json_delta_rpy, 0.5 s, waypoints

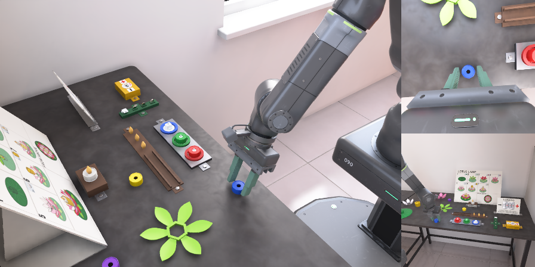R 469 -146 21, 33 1 -95, 4 -100 0, 42. Camera 847 291 668, -40 -64 -65, -85 53 0

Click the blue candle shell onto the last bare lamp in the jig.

{"arm": {"position": {"x": 0.7, "y": 0.0, "z": -2.8}, "rotation": {"roll": 0.0, "pitch": -0.1, "yaw": 0.0}, "grip": 0.17}}
